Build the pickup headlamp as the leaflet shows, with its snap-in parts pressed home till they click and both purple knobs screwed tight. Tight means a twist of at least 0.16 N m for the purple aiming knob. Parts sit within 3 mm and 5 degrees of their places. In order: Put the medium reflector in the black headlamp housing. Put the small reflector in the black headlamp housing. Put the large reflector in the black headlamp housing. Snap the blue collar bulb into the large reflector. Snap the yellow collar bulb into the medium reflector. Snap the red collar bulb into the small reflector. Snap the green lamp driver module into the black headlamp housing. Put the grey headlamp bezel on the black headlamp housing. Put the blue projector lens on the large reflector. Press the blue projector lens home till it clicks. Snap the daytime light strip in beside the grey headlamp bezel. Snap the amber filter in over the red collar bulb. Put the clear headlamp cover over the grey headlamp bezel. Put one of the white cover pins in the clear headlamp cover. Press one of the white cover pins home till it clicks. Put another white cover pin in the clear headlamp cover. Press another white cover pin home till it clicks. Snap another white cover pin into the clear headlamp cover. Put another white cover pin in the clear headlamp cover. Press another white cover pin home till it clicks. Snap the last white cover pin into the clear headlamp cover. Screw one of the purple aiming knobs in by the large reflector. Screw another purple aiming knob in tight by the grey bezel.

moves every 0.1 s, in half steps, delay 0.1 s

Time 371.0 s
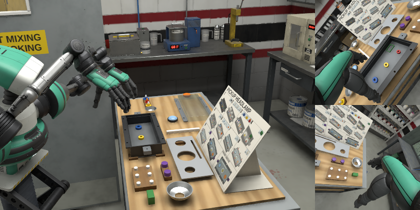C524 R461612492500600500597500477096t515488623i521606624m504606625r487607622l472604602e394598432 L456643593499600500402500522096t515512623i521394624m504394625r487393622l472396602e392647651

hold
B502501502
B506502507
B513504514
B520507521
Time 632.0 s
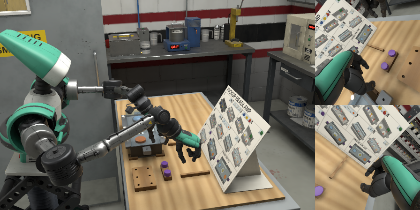C524 R528664483500600500598500517011t515529624i515565626m506543574r490540566l478539559e431632437 L500671526499600500407499536022t515479624i515427625m506457574r490460566l479461559e443641611

R508510491 L515554462e501482470
L508534487e500488490
hold
L500500502
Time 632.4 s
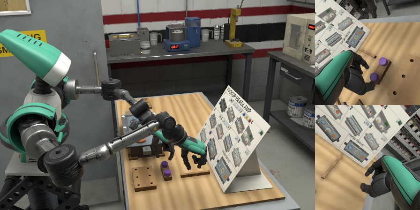C524 R531667479500600500599500516011t515529624i515565626m506543574r490540566l478539559e432632438 L503681516500600500407500536022t515479624i515427625m506457574r490460566l479461559e443636602

hold
hold
Rt500495500i500505500 L499514504
Rt500492500i500508500 L499530508
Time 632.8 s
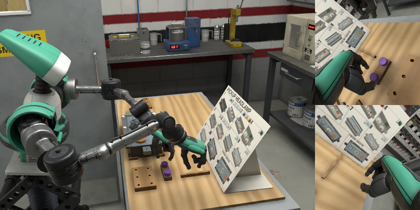C524 R531667479500600500599500516011t515528624i515565626m506543574r490540566l478539559e432632438 L503681516500600500407500536022t515479624i515427625m506457574r490460566l479461559e443637603

L499538506
L500534502
L500526500
L500516500
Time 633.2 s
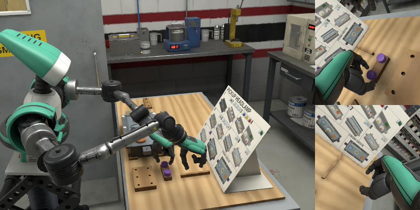C524 R531667479500600500599500516022t515521624i516573626m506544574r490540566l478539559e432632438 L503688516500600500407500536022t515479624i515427625m506457574r490460566l479461559e443641604

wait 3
L500500500
Lt500498500i500501500
Lt500496500i500503500
hold
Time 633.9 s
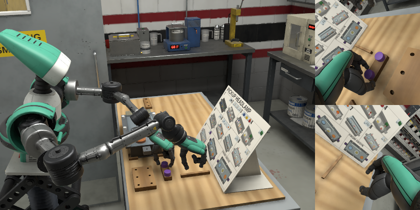C524 R531667479500600500599500516022t515521624i516573626m506544574r490540566l478539559e432632438 L503689517500600500407500536021t515478624i515428625m506457574r490460566l479461559e443641604

Lt500497500i500503500
Lt500497500i499503500
Li499503500
Lt500497500i500503500
Li500504500
Lt500497500
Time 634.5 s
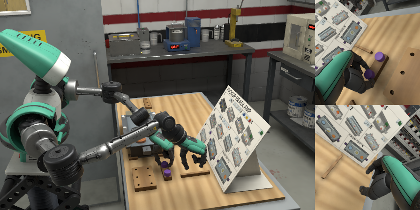C524 R531667479500600500599500516022t515521624i516573626m506544574r490540566l478539559e432632438 L503689517500600500407500536013t515473624i515432625m506457574r490460566l479461559e443641604

Lt500499500i500501500
Lt500494499i501506499m500499499r500500499l500500499
Lt501489497i502511497m501500497r500500497l500500497
Lt501487496i502513496l501500497
Lt501486496i501514496m500500497r500500497
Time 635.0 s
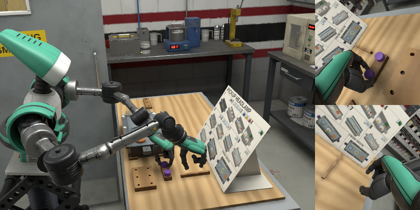C524 R531667479500600500599500516022t515521624i516573626m506544574r490540566l478539559e432632438 L503689517500600500407500536011t515471624i516433625m506457572r490460564l479461558e443641604

Lt501488497m500500497r500500497l501499497
Lm500500497
Lm500500497r500500497
Lt501487497m500500497r500500497l500500498
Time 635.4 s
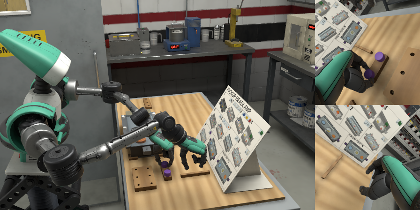C524 R531667479500600500599500516022t515521624i516573626m506544574r490540566l478539559e432632438 L503689517500600500407500536011t515471624i515434625m507457568r490460560l479460555e443641604

L498494500
L498482500m500500497r500499498l500500498
L498472500
L500466500
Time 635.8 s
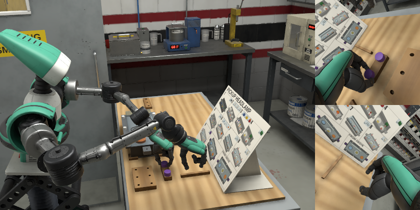C524 R531667479500600500599500516022t515521624i516573626m506544574r490540566l478539559e432632438 L503687516500600500407500536011t515471624i515434625m507457565r491460558l479460552e443640604

L499454506m500499499r499499499l500499499
L496432513500498500500e500450514
L488422533500496500500e498436534
L479424561500492500500m500499499r500499499l500499499e494442562
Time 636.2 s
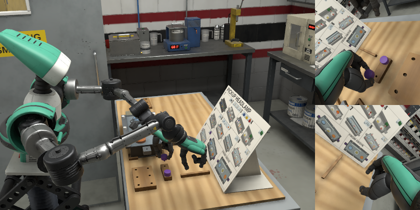C524 R531667479500600500599500516022t515521624i516573626m506544574r490540566l478539559e432632438 L503677518500600500406500535011t515471624i515434625m507456563r490459557l478459551e443632607

L473438587500488500500
L469450600500486502500
L466464604500486502500
L466472608502486502500
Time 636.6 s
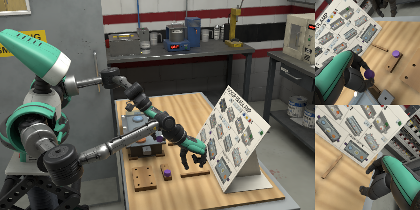C524 R531667480500600500599500516022t515521624i516573626m506544574r490540566l478539559e432632438 L497665535501600499404501527011t515471624i515434625m507455563r490458556l478458551e440627625

L467476610502484502500
L467480610502484502500
L465484610500484502500
L465488612502484502500
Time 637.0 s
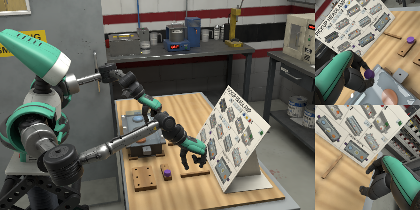C524 R531667479500600500599500516022t515521624i516573626m506544574r490540566l478539559e432632438 L491660557501600499401501517011t515471624i515434625m507455562r490458556l478458551e432627643

L465492612502482502500
L465492612502482502500
L465494612500484502500
L467496612500484502500e423506572
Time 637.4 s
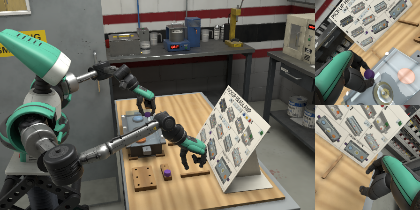C524 R531667479500600500599500516022t515521624i516573626m506544574r490540566l478539559e432632438 L484658579500600500400501505011t515471624i515434625m507455562r490458556l478458551e420629659

L467502612502484502500e420504564
L465504612502484500500e415506557
L465506610502484500500e410512554
L465512610500486502500e405514547
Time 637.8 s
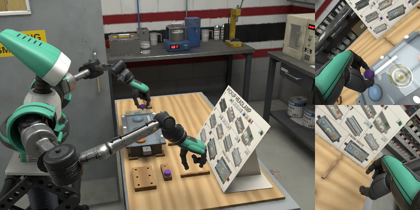C524 R531667479500600500599500516022t515521624i516573626m506544574r490540566l478539559e432632438 L478659602501600500400501494011t515471624i515434625m507455562r490458556l478458551e402630671

L468524606500486502500
L469540600500488500500
L476552581502492500500
L485558552
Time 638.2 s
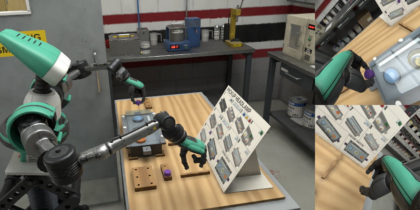C524 R531667479500600500599500516022t515521624i516573626m506544574r490540566l478539559e432632438 L472663620501600499401500486011t515471624i515434625m507455562r490458556l478458551e387633677

L494546525
L497524508
L498506500500498500500
hold
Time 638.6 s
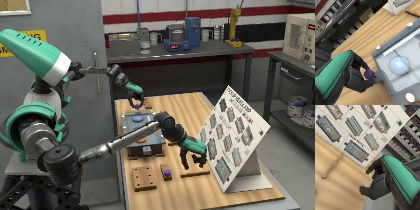C524 R531667479500600500599500516022t515521624i516573626m506544574r490540566l478539559e432632438 L470672628500600500401500485011t515471624i515434625m507455562r490458556l478458551e379635678

L500500500
hold
L502508502
L500516502
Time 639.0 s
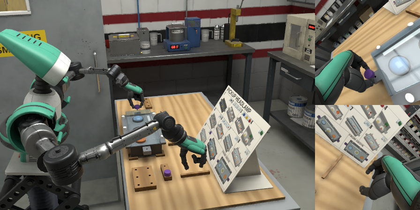C524 R531667479500600500599500516022t515521624i516573626m506544574r490540566l478539559e432632438 L470673628500600500401500484011t515471624i515434625m507455562r490458556l478458551e380635678

L500520502
L500518500
L500516500t500487496r500499500
L500512500
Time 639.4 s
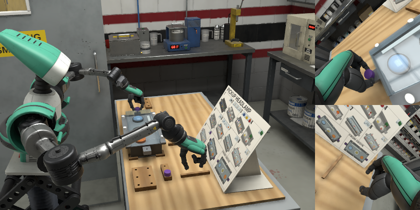C524 R531667479500600500599500516022t515521624i516573626m506544574r490540566l478539559e432632438 L470677628500600500401500484011t515471624i515434625m507455562r490458556l478458551e379636678

L500510500
L500508500
hold
hold
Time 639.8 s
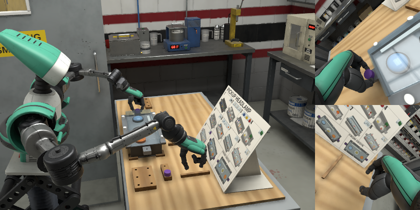C524 R531667479500600500599500516022t515521624i516573626m506544574r490540566l478539559e432632438 L470678628500600500401500484011t514471624i515434625m507455562r490457556l478458551e379637678

hold
R478506521
R454512543
R432520564
R425524571
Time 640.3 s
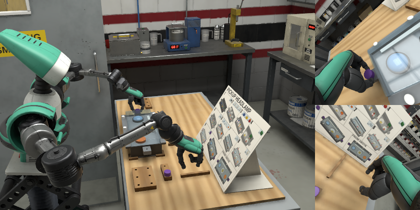C524 R525669485500600500599500516022t515521624i516573626m506544574r490540566l478539559e429633436 L470678628500600500401500484011t514471624i515434625m507455562r490457556l478458551e379637678

R421532574
R426540569
R444548553
R466550535
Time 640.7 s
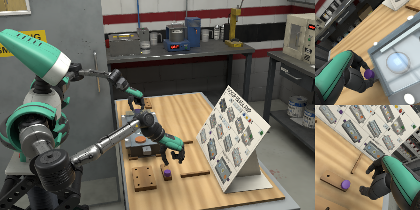C524 R510676499501600500599499516022t515521624i516573626m506544574r490540566l478539559e426635434 L470678628500600500401500484011t514471624i515434625m507455562r490457556l478458551e379637678

R483534515
R493514505
hold
hold
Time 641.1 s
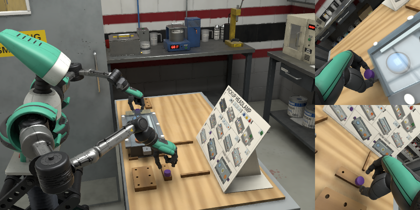C524 R507682502500600500599500516022t515521624i516573626m506544574r490540566l478539559e426636434 L470678628500600500401500484011t514471624i515434625m507455562r490457556l478458551e379637678

R502512502
R501526504
R502534502
R500532502
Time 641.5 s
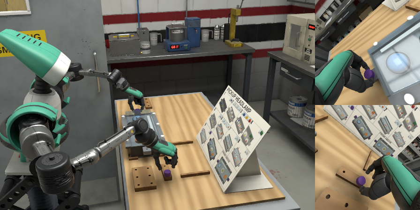C524 R507685503500600500599500516022t515521624i516573626m506544574r490540566l478539559e426637434 L470678628500600500401500484011t514471624i515434625m507455562r490457556l478458551e379637678

R500522500
R498514500
R500506500
hold
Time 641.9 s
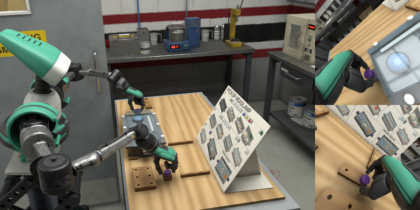C524 R507689503500600500599500516022t515521624i516573626m506544574r490540566l478539559e426638434 L470678628500600500401500484011t514471624i515434625m507455562r490457556l478458551e379637678

hold
hold
Rt500506500i500494500
hold
Rt500506500i500494500
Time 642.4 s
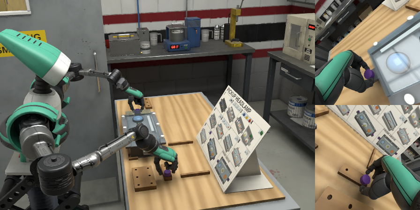C524 R507689503500600500599500516017t515525624i516569626m506544574r490540566l478539559e426638434 L470678628500600500401500484011t514471624i515434625m507455562r490457556l478458551e379637678

Rt500505500i500494500
Rt500504500i500494500
Rt500502500i500496499
Rt501507498i501491497m500500498r500500499l500500499 Lt502487497
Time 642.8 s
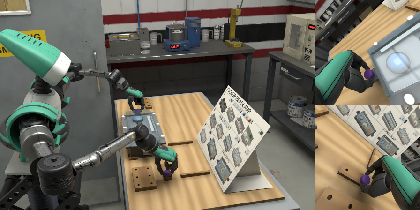C524 R507689503500600500599500516013t515527625i515566626m506544574r490540566l478539559e426638434 L470678628500600500401500484011t514471624i515434625m507455562r490457556l478458551e379637678

Rt501513496i502486495m500500497r500500497l501500497
Rt501514496i502486496m500500497
Rt501515496i502485496m500500497r500500497
Rm500500497r500500497l501500498
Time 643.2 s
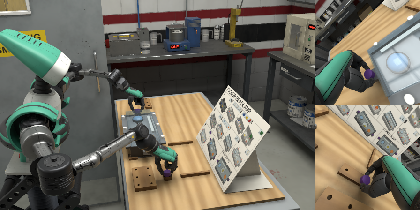C524 R507689503500600500599500516011t515528624i516565626m506544571r490540563l479539556e426638434 L470678628500600500401500484011t515471624i515434625m507455562r490457556l478458551e379637678

Rm500500497l500500498
Rm500500497r500500497l500500498
R498498500m500500497r500500497l500500498
R498488500
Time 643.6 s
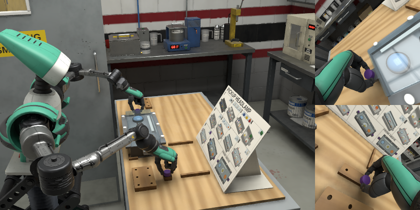C524 R507689503500600500599500516011t515528624i516565626m506544568r490540560l479540554e426638434 L470678628500600500401500484011t515471624i515434625m507455562r490457556l478458551e379637678

R498478500m500500497r500501498l500501498
R498468500
R498462502
R492448511m500501498r500501499l500501499
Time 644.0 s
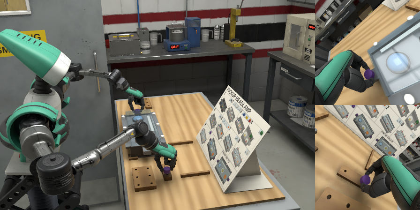C524 R507684503500600500599500516011t515528624i516565626m506544565r490541558l478541552e426637434 L470678628500600500401500484011t515471624i515434625m507455562r490457556l478458551e379637678

R484438524e509478506
R469440550e524478516
R455450574r499501499l500501499
R445466588500500502500
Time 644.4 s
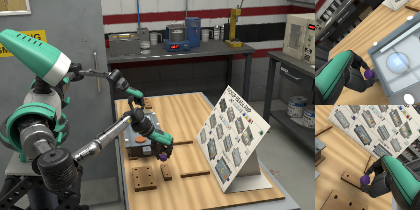C524 R501673512500600500599500516012t515528624i516565626m506545563r490541557l478542551e430633436 L470679628500600500401500484011t515471624i515434625m507455562r490457556l478458551e379637679

R442472590
R442484590
R445494588
R458514570
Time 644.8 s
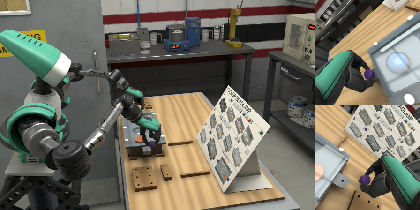C524 R490669530500600500599500516012t515528624i516565626m506545563r490542556l478542551e440631444 L470678628500600500401500484011t515471624i515434625m507455562r490457556l478458551e379637679

R472528546e526496529
R486524520e510498512
hold
R498502500
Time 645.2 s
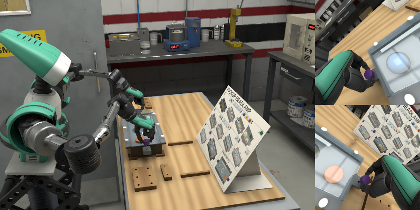C524 R486673536500600500599500516012t515528624i516565626m506545563r490542556l478542551e443631448 L470678628500600500401500484011t515471624i515434625m507455562r490457556l478458551e379637678

hold
hold
R502506502
R504514503498500500500
R504520503
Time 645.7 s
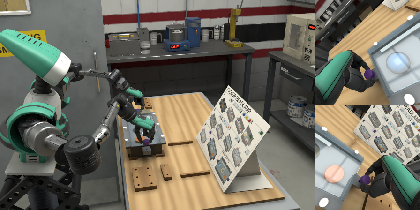C524 R486673537500600500599500516012t515528624i516565626m506545563r490542556l478542551e444632449 L470678628500600500401500484011t515471624i515434625m507455562r490457556l478458551e379637678

R502520502
R500516500
R500512500
R500510500
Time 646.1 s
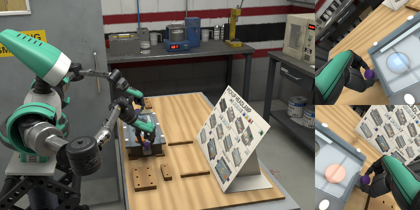C524 R487677537500600499599500516012t515528624i516565626m506545563r490542556l478542551e444633449 L470678628500600500401500484011t515471624i515434625m507455562r490457556l478458551e379637678

R500512500
hold
hold
hold
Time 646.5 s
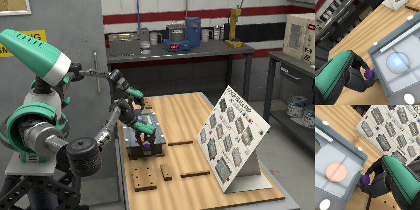C524 R487679537500600499599500516012t515527624i516564626m506545563r490542556l478542551e444633449 L470678628500600500401500484011t515471624i515434625m507455562r490457556l478458551e379637678

R500502500t501507498i501493498 L500502500t500493498i501506499
R498504500t500499500i500499500 L502504498t500499500i500501500
R481504505i500501500 L517504493500502500500t500501500i500499500
R465504504502500500500t500498500i500502500 L530502491500504500500t500502500i500499500
R470504485t500497500i500500499 L526500513t501500500i500497500
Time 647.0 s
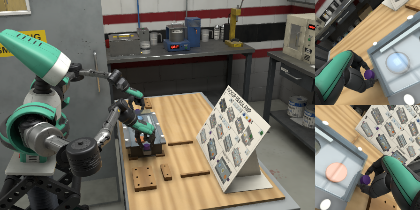C524 R485679537501600499599499516016t515527624i515571627m506545563r490542556l478542551e444634449 L472679627500600500401500485018t513477625i515433625m507455562r490457556l478458551e382637678

R492504464t500497500i501495499 L506500536t503495499i500497500
R529502474t500497500 L469500527500500498500t502489499i500499500
R554502505i501488498 L441502498t499487498
R544498538t500499500i501496499m500500501r500500501l500500501e536492541 L453500464t499494499m500500501r500500501l500500501
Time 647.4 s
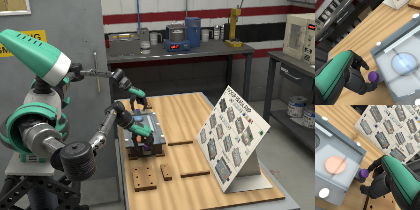C524 R486679533500600500599500516019t515523624i515571626m506545563r490542556l478542551e442635447 L470679631500600500401500486019t516477625i515431625m507455562r490457556l478458551e375637679

R512500549i500501500m500499505r500499504l500498503 L488502453t499501500i500502500m500501505r500500503l500501504
R469500527t504505500 L530502467i502509499e552498494
R442500494t506510499m500499504r500499504l501498502 L557502501t500503500i503514498l501501502
R452498461t503506500m500500503l501499502 L547496534r500501501l501501501
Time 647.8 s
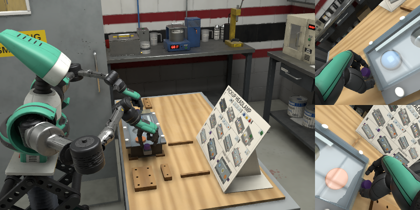C524 R487679540500600500599500516021t514521624i516570626m506544567r490541560l478540553e445633450 L470679625500600500401500486018t515475624i515429625m507456567r490457559l478459554e382636678

R484498451t501501500m500500504r500500502l501499504 L510498546i500501500m500500502r500500502l501501502
R529500470i499492499r500500502 L468500531t496494499i499498501m500500503r500500502l500500502
R556500505t499499500i499488498r500500502l500500502 L443500501t493489499i499497501m500500502r500500502l500500502
R548500539r500500502 L453502464t497494499m500500502
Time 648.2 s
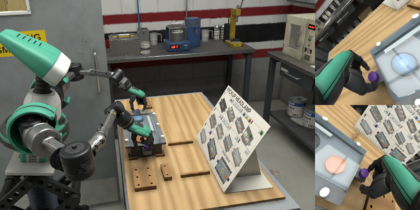C524 R486679533500600500599500516019t516524624i515572626m506544571r490541563l478539557e442634447 L470679631500600500401500486020t516479624i515431625m507456569r490458561l479460556e375636679

R514500549i500499500m500500502r500500502l500500501 L488500453t499499500m500500502r500501502l500500501
R469500527t504506500e513492516 L530502467t501501500i502509499l500500501
R442500494t506511500i500501501m500500501 L559502502i503514499
R452500461500502500500t503506499l501500501 L547498536m500500501r500501501
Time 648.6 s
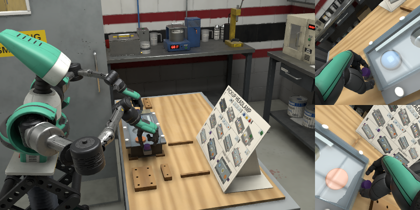C524 R486679540500600500599500516020t514521625i515570625m506543573r490541565l478539558e445633450 L470679625500600500401500486018t515476624i515429625m507456571r490459563l478460557e382637678

R484500453t501501500m500500501r500500501 L510496546i500501500m500500502r500501502l500500501
R529502470t500499500 L466498531i499498500
R556500503i500488498 L441500498t493490499
R549498537 L453502464l501501501
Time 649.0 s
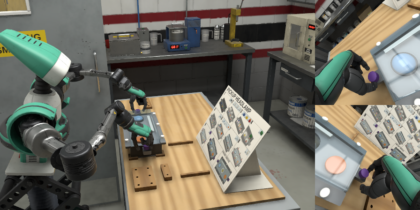C524 R486679533500600500599500516018t516524624i515572626m507543574r490541565l479539559e442634447 L470679631500600500401500486020t516479624i515431625m507456573r490460565l478460558e375637679

R512500549i500499500e534494538 L488502453t499499500r500500501
R469500529e513492516 L532502467t501501500i502509499
R442500494t506510499i500502500 L557502501i502514499
R452500461 L547498534
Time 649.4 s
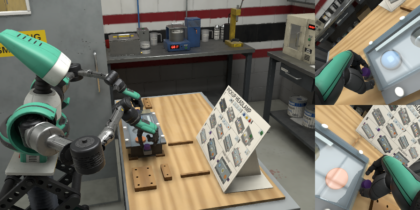C524 R486679540500600500599500516020t515522625i515570626m507543574r490541566l479539559e445633450 L470679625500600500401500486019t514476624i515428625m507456573r490460566l479461559e382637678

R486500453t500501500 L510498546i500501500m499500501
R529500470i499491499 L468498531t496494500i500498501
R556500505i500487499 L441500500t494489499
R548500539i500494500 L453502466
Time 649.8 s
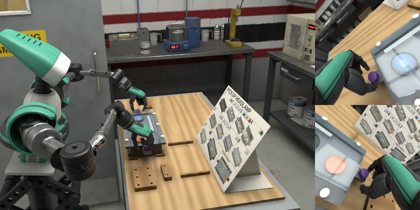C524 R486679533500600500599500516019t515524624i515572625m507543574r490541566l479539559e442634447 L470679631500600500401500486020t515479625i515431626m506456574r490460566l479461559e375637679

R514500549i500499500l500500501e536494541 L488502453t500499500
R469500527e514492514 L532502467i502509498e554500493
R442500494t507510499i500502500 L559502500i502514498
R452500461t503505499 L547496536
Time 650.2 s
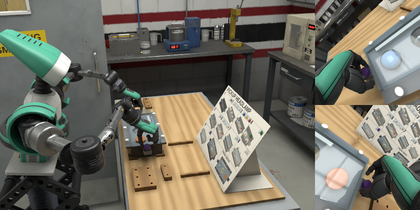C524 R486679540500600500599500516019t514522625i515569625m507543574r490541566l479539560e445633450 L470679625500600500401500486018t515476624i515428625m506456574r490460566l479461559e382637678

R484500451t500501500 L510498546i499501500
R529500470t499499500i500491499 L466500531i499498501
R556500505i500488499 L441500498t494490499
R548500539 L455502466l500500501
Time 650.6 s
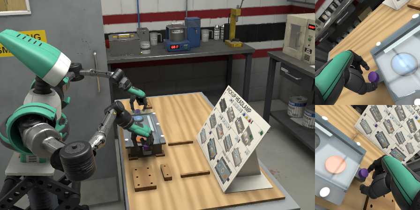C524 R486679533500600500599500516019t515524624i515572625m507543574r490541566l479539560e442634447 L470679631500600500401500486020t515478625i515430625m506456574r490460566l479461559e375636679

R514500549i500499500e535492542 L490500454t500499500
R469500527i500501500 L532502467i502509499
R442500494t507510500 L557500499i503513499
R452500461t503505500 L547498536i501506499
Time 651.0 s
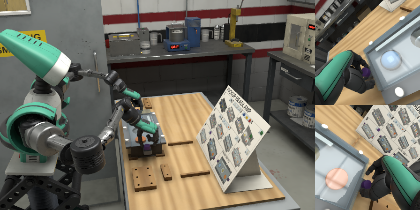C524 R486679539500600500599500516020t514521624i515569625m507543574r490541566l479539560e445634450 L470679625500600500401500486018t515476625i515428626m506456574r490460566l479461560e382637678

R486498453t501501500 L510498546i500501500
R529502470t499499500i499491499 L466500531i499499500
R556500505t499499500i500488499 L441500498t493490498
R549500537e534494538 L453502466
